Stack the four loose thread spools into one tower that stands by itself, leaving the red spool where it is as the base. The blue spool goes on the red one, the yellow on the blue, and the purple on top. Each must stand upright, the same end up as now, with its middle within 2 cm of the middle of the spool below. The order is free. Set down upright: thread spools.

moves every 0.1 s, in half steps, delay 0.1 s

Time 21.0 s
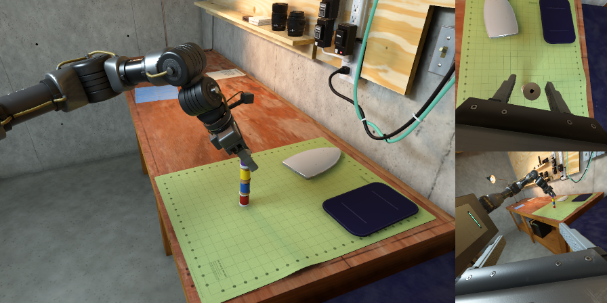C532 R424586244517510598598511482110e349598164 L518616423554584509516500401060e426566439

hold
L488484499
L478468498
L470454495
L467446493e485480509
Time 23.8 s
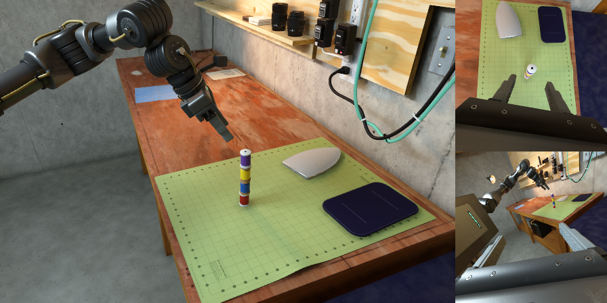C532 R424586244517510598598511482110e349598164 L503594420553584509516500401060e416550443

done
